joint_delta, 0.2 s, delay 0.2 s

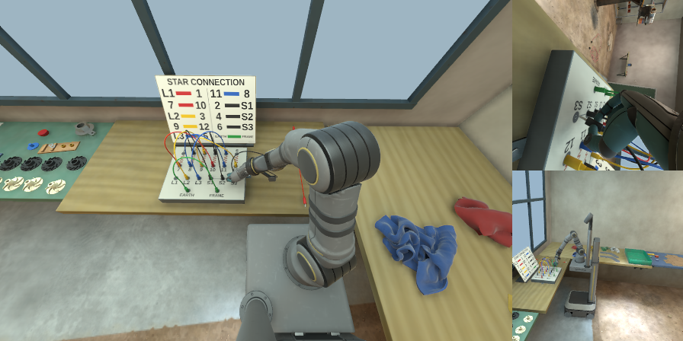R joints -27 17 -9 133 -88 -50 -20, 373 253 72, 56 42 -72, -60 80 0, 3, tips 15 26 90, 16 45 92, 6 38 53. Torso joints 526. Base. Head 0 57. Camera 9 159 664, 54 0 -84, 0 -100 0

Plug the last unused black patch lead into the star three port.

R499522504483510501494497t500504498i501493496m500500500 B500500500 E499500
